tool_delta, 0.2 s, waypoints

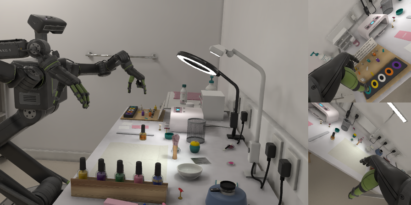R -297 251 1116, 0 100 0, 100 0 -9, 96, tips 15 -12 123, 21 106 124, 4 106 125, -13 107 122, -28 104 102. L -89 322 1806, 0 100 1, -97 0 26, 55, tips 15 1 125, 15 -96 126, 6 -44 74, -10 -40 66, -21 -39 60. Base. Camera 455, 1 21 98, 100 -3 0

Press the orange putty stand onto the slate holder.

R500500500 L520469512500500500488t500491500i500511500m500500500r500500500l500500499 B500500500
